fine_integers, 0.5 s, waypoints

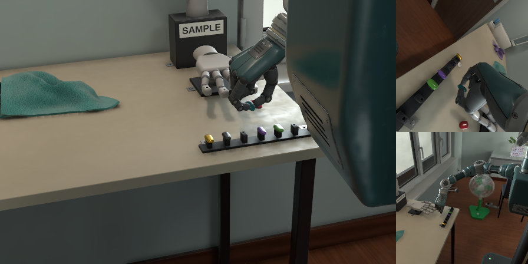R 570 30 43, 17 6 -98, -30 95 1, 3, tips 18 34 106, 19 58 109, 6 45 64, -10 42 58, -22 41 52. Base. Camera -444 301 534, 88 -15 -46, -17 -98 -2
57048,2965,4280,-4487,29330,552,256,1793,3357,10630,1873,5771,10921,615,4454,6445,-1030,4161,5790,-2183,4083,5237,0,0,0

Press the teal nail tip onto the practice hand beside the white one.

60668,3704,7387,-2621,31497,1950,22,1777,3695,10431,1918,5240,10618,616,4463,6446,-1045,4178,5778,-2136,4086,5283,0,-2,-3
